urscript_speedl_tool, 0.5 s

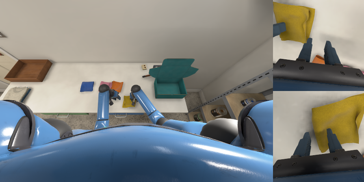R -17 844 330, -5 100 0, -100 -5 0, 44. L -180 800 329, 25 97 7, -97 25 0, 34. Base. Head 0 63. Camera 872, 0 89 46, 100 0 0

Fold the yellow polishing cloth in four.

speedl(in_tool([-0.001, -0.002, 0.026, 0.00, 0.00, 0.00]), a=5) # right
rq_move(136) # right
speedl(in_tool([0.000, 0.000, 0.000, 0.00, 0.00, 0.00]), a=5) # left
rq_move(163) # left
set_base([0.000, 0.000, 0.000])
set_head([0.00, 0.00])
